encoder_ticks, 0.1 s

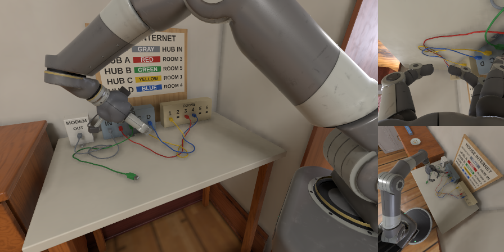R joints -26 42 -8 76 -63 102 9, 645 49 953, -10 -66 -74, 98 -20 5, 31, tips 0 -28 158, 30 123 159, 0 26 160, -30 124 157. Torso joints 661. Base. Camera 164 402 1223, 55 -72 -42, -79 -61 1
1756,2529,1959,2912,1330,3210,2153,31,0,-28,158,30,123,159,0,26,160,-30,124,157,661,0,0,2048

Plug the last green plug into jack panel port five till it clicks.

1757,2579,1946,2833,1376,3321,2203,31,0,-28,158,30,125,157,0,26,160,-30,124,157,661,0,0,2048
